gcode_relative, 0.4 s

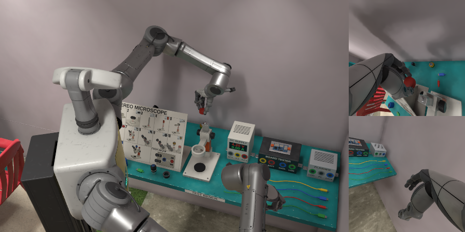R 585 -121 309, 0 0 -100, 100 0 0, 69, tips 12 8 134, 26 94 136, 7 94 135, -11 44 71. L 505 513 284, -17 -3 -98, 27 -96 -1, 28, tips 14 -25 134, 26 -69 136, 7 -70 135, -11 -47 60. Base. Camera 234 -858 1362, 7 78 -62, 99 -14 -7

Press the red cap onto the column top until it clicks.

T1 G91 G1 X0.0 Y-0.5 Z0.0 A0.0 B0.0 C0.0 S69.4
T2 G91 G1 X3.8 Y-36.1 Z-12.8 A0.3 B0.3 C-4.4 S12.9
T2 M100 (thumb) -1.0 6.4 2.5
T2 M100 (index) 1.1 -3.6 0.8
T2 M100 (middle) -0.4 -3.3 1.4
